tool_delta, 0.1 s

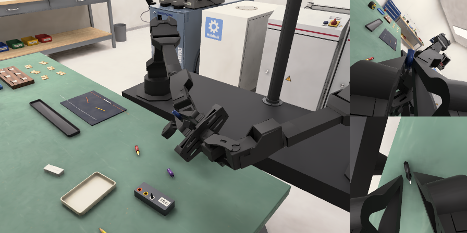R 114 572 707, 45 89 -3, -18 6 -98, 18. L 15 378 603, -54 7 84, 67 -57 48, 11. Camera 587, 0 53 85, 100 0 0

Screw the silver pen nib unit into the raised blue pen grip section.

R499501501500500500499 L500500500500500500496
